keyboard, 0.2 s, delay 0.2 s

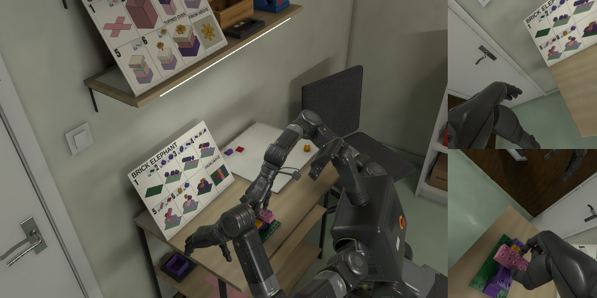R 59 1128 1088, -5 100 5, -64 0 -77, 15, tips 19 25 124, 20 65 126, 6 45 63, -10 43 56, -22 42 51. L -106 986 792, 0 100 0, 91 0 -41, 96, tips 15 12 123, 21 -106 124, 4 -106 125, -13 -107 122, -28 -104 102. Base. Camera 2001, -4 61 79, 100 7 0

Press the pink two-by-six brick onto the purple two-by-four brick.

R> f7 x15
